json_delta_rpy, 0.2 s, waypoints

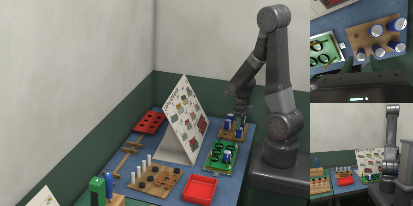R 256 -192 860, 0 0 -100, -17 -99 0, 50. Base. Camera 108 1512 1766, 29 -85 -43, -94 -33 2

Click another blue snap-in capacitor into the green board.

{"arm": {"position": {"x": 0.4, "y": 0.4, "z": -20.4}}, "base": {"forward": 0.1, "left": 0.0, "turn_left": 0.0}}
